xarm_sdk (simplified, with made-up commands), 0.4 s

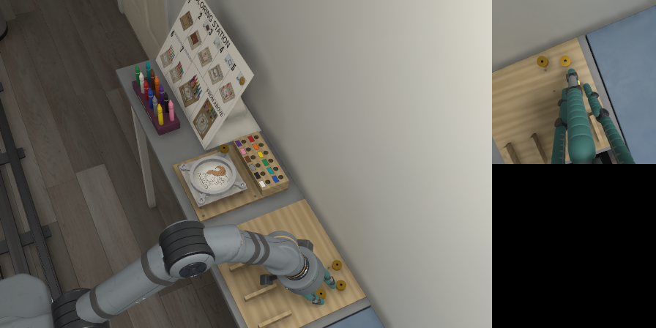R 771 -84 903, 44 -6 -89, 33 -92 23, 42. Base. Camera 287 -559 2295, 27 52 -81, 91 -41 4
arm.set_servo_cartesian([771.5, -84.1, 903.3, 165.8, -22.8, 25.5])
arm.set_gripper_position(278)
base.move(0.0, 0.0, 0.0)

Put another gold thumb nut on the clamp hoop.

arm.set_servo_cartesian([782.1, -83.8, 884.0, 165.7, -23.2, 25.8])
